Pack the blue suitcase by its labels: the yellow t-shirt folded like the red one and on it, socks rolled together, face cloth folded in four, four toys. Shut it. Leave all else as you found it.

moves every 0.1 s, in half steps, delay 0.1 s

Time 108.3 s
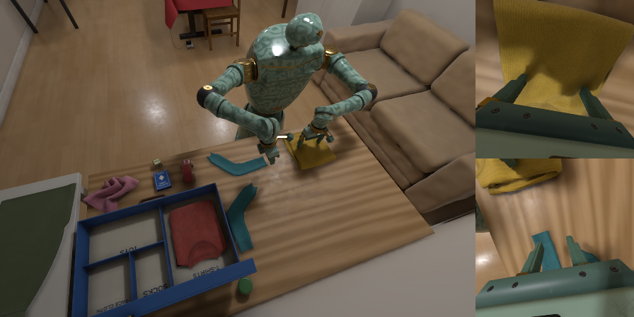C556 R546701386521597506529500404045e477652427 L602722420500600500404500470104e663669458

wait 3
L500502502
hold
L500502500
L500502500
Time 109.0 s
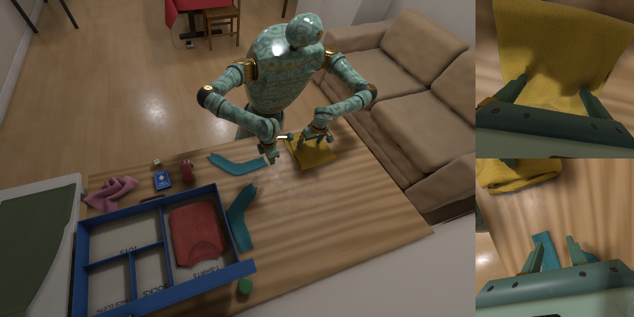C556 R546701386521597506529500404045e477652427 L602723420500600500404500471104e663669458

L500502502
L500502502
hold
L500502500
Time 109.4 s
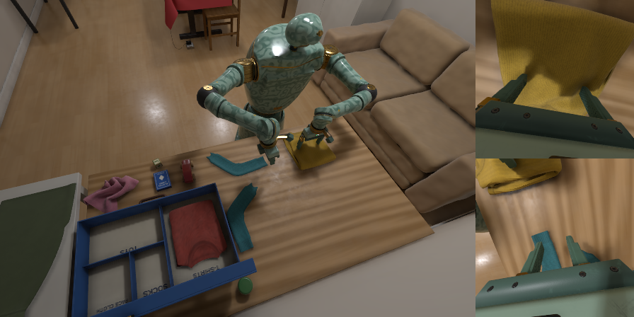C556 R546701386521597506529500404045e477652427 L602723420500600500404500470104e663670458

L500502502
L500504502
hold
hold
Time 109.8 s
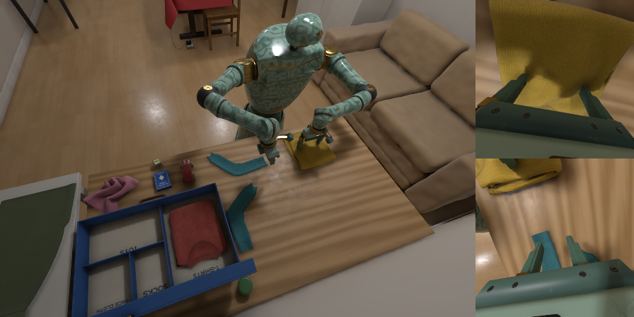C556 R546701386521597506529500404045e477652427 L602724420500600500404500470104e663670458

hold
L500500500
L500502500
L500504502
hold
L502502502
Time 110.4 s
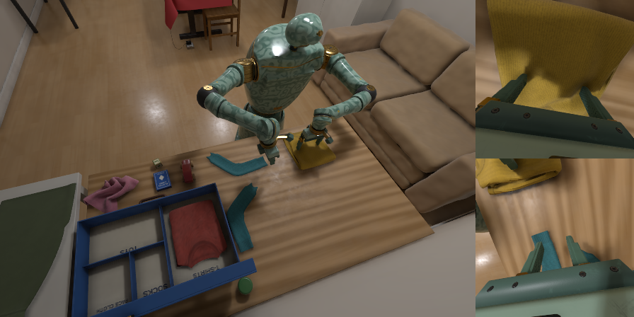C556 R546701386521597506529500404045e477652427 L602725420500600500404500471104e663671458

L502502500
L500502500
hold
L500502502
hold
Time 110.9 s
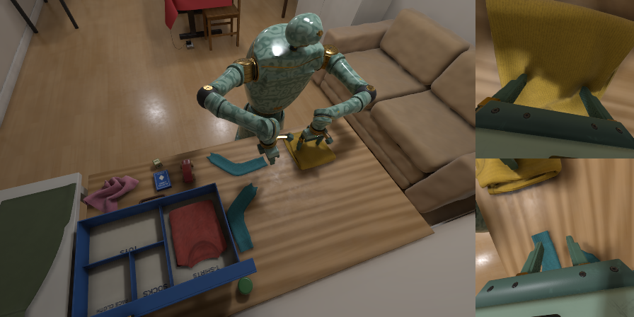C556 R546701386521597506529500404045e477652427 L602725420500600500404500471104e663671458

hold
hold
L500502502
hold
L500502500
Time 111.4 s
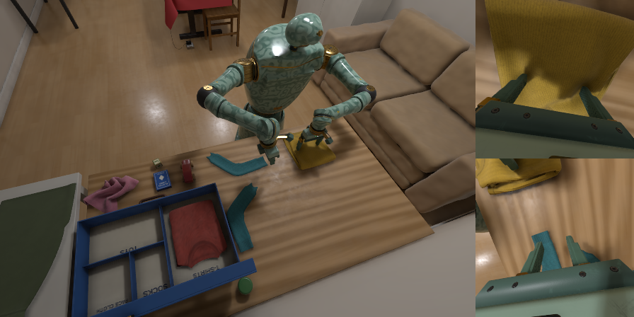C556 R546701386521597506529500404045e477652427 L602726420500600500404500470104e663671458

hold
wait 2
L500502500500504500500
L500502500500510498500
L502500498500518498500
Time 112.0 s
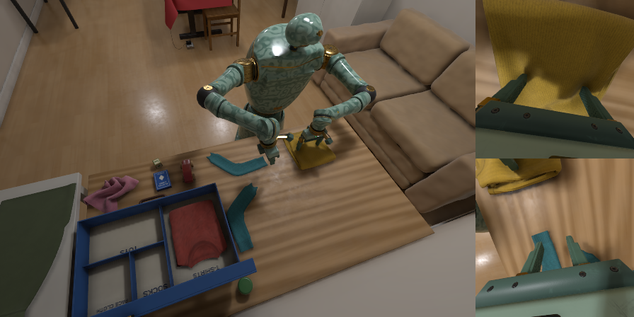C556 R546701386521597506529500404045e477652427 L602726420500600500404500472104e663672458

L501500496500524500500
L501502496500528500500
L501502496500528500500
L502502498500528500500
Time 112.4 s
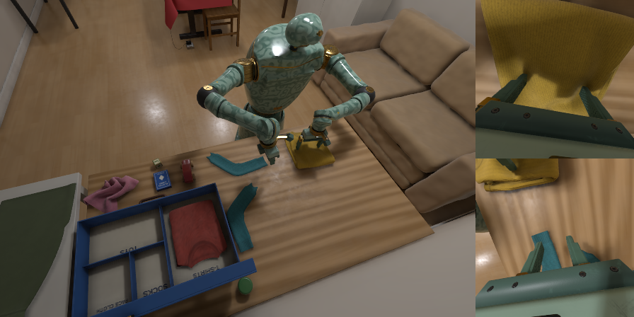C556 R546701386521597506529500404045e477652427 L602726419500600500401500489104e663673458

L502502498500528498500
L501502496500530498500
L501502496500530500500
L501502496500528500500
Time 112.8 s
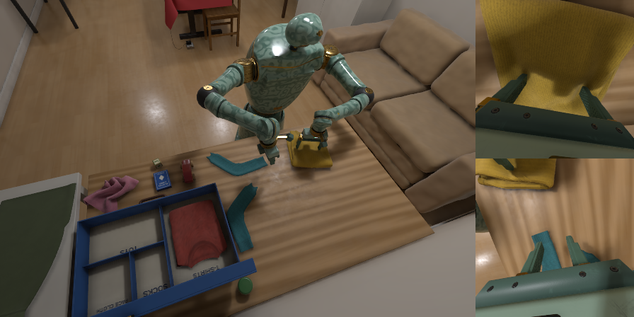C556 R546701386521597506529500404045e477652427 L602726418500600500400500507104e662675458

L503502496500528498500
L501502496500524498500
L500502498500518500500
L500502500500512500500
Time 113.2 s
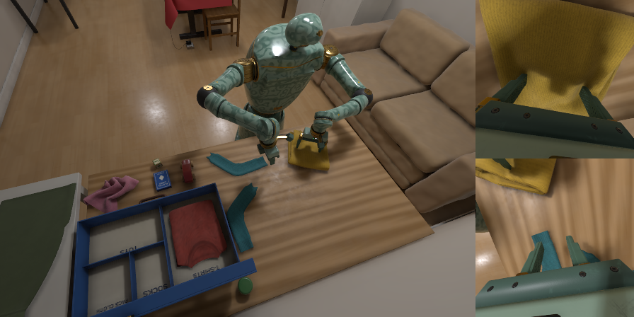C556 R546701386521597506529500404045e477652427 L603726417500600500404500527104e662676458

hold
hold
hold
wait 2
L500502500498508498500
